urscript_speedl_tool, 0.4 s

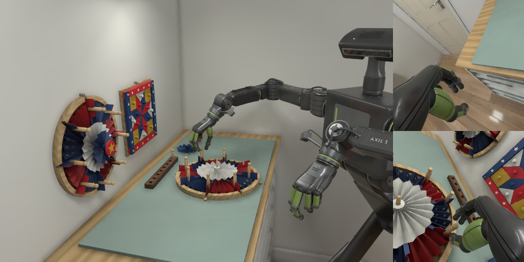R 8 552 1405, -6 100 -7, -90 -8 -43, 26, tips 15 27 124, 24 68 125, 6 68 125, -10 42 61, -21 39 55. L 273 504 801, -1 100 -1, 84 1 54, 30, tips 15 -24 124, 24 -69 126, 6 -69 125, -10 -40 66, -22 -39 59. Base. Camera 1511, -1 32 95, 100 3 0

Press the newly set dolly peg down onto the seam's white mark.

speedl(in_tool([-0.005, 0.065, -0.037, 0.17, -0.10, 0.00]), a=5) # right
rq_move(190) # right
set_thumb([0.000, 0.000, 0.000]) # right
set_index([0.000, 0.000, 0.000]) # right
set_middle([0.000, 0.000, 0.000]) # right
set_ring([0.000, 0.000, 0.006]) # right
set_little([-0.001, 0.000, 0.008]) # right
speedl(in_tool([0.000, 0.001, 0.000, 0.00, 0.00, 0.00]), a=5) # left
rq_move(175) # left
set_thumb([0.000, 0.000, 0.000]) # left
set_index([0.000, 0.000, 0.000]) # left
set_middle([0.000, 0.000, 0.000]) # left
set_ring([0.000, 0.000, 0.000]) # left
set_little([0.000, 0.000, 0.000]) # left
set_base([0.000, 0.000, 0.000])
